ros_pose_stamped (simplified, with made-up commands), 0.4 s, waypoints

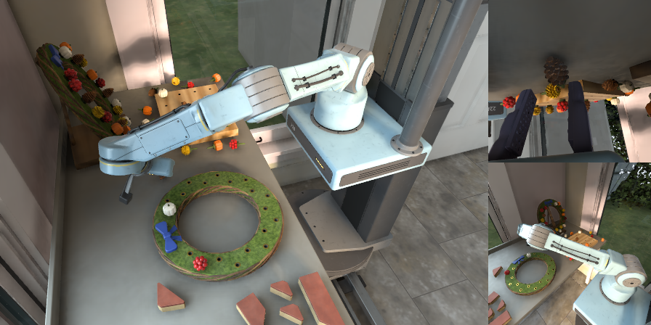R 641 34 48, -31 -52 -79, 86 -51 0, 36. Base. Camera 644 758 724, -25 -68 -69, -94 34 0
pose: {position: {x: 0.6411, y: 0.0340, z: 0.0477}, orientation: {x: 0.823, y: 0.469, z: -0.280, w: 0.157}}
gripper: {position: 0.0360}
base: {forward: 0.0000, left: 0.0000, turn_left: 0.000}

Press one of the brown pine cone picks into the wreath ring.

pose: {position: {x: 0.6313, y: 0.0153, z: 0.0178}, orientation: {x: 0.826, y: 0.464, z: -0.282, w: 0.154}}
base: {forward: 0.0000, left: 0.0001, turn_left: 0.000}
